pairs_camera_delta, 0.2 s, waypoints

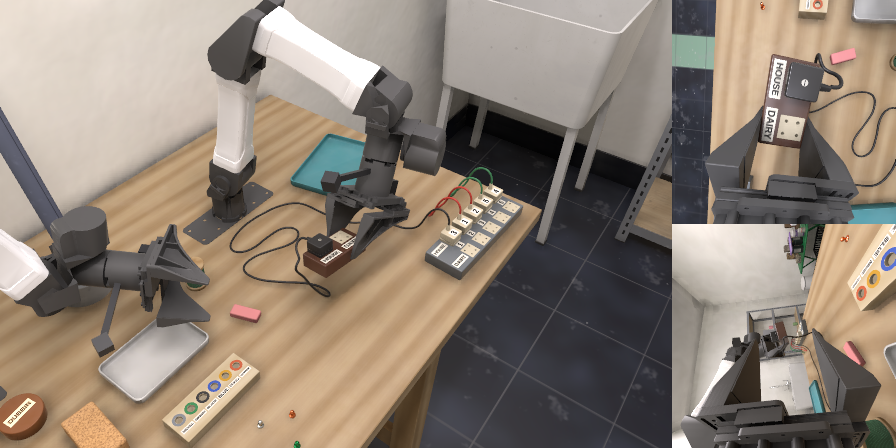R -194 109 848, 99 11 4, -11 80 60, 70. L 10 35 936, -22 94 27, -74 -34 59, 50. Camera 789, 1 -74 -68

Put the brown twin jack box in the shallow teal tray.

R: position x=+0 y=+0 z=+0 rotation rx=+0.1 ry=-0.1 rz=+0.1 grip=-1 | L: position x=+28 y=-27 z=+26 rotation rx=+0.0 ry=-2.4 rz=-4.7 grip=-10
